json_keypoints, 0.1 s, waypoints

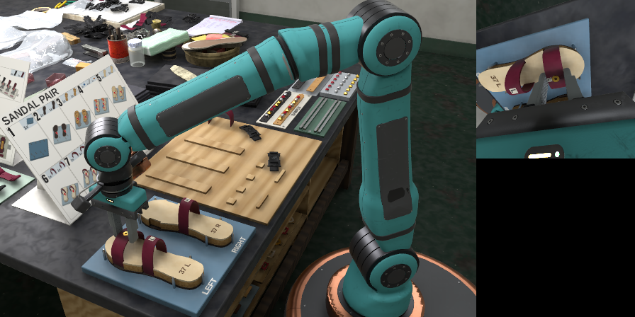R 557 376 87, -1 0 -100, 100 -2 -1, 29. Camera -9 988 805, 36 -75 -55, -90 -43 -1
{"arm": {"points": [558.1, 376.2, 207.2, 532.0, 376.5, 87.5, 581.3, 375.3, 86.9]}}

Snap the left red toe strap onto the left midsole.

{"arm": {"points": [556.2, 376.2, 189.6, 546.0, 376.3, 69.6, 566.1, 376.0, 69.6]}}
